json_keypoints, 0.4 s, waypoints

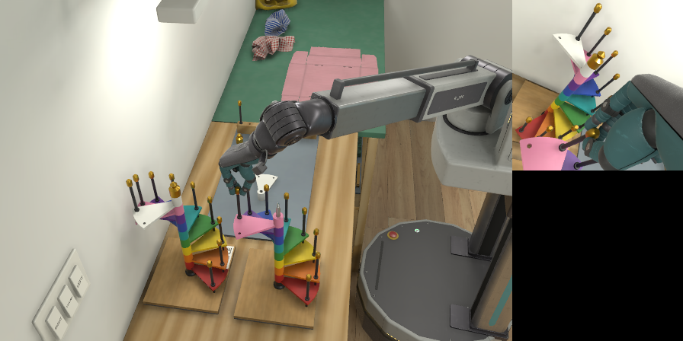R 586 600 1165, -3 1 -100, 98 -18 -3, 4, tips 16 38 122, 24 59 122, 6 54 123, -8 29 64, -17 31 56. Base. Camera 290 1380 1966, 23 -71 -67, -96 -27 -4
{"arm": {"points": [589.5, 598.4, 1284.8, 574.8, 602.2, 1165.2, 598.1, 597.9, 1164.6], "thumb": [15.7, 38.3, 122.0], "index": [23.9, 59.4, 122.3], "middle": [6.5, 54.5, 122.6], "ring": [-8.1, 29.0, 63.9], "little": [-17.1, 31.1, 56.3]}, "base": [0.0, 0.0, 0.000]}

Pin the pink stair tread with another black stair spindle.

{"arm": {"points": [589.6, 597.9, 1285.9, 573.7, 601.9, 1166.3, 599.4, 597.1, 1165.6], "thumb": [15.5, 36.7, 122.1], "index": [23.9, 60.3, 122.2], "middle": [6.5, 56.2, 122.7], "ring": [-9.0, 29.0, 63.9], "little": [-17.7, 31.1, 56.7]}, "base": [0.1, -0.2, 0.000]}
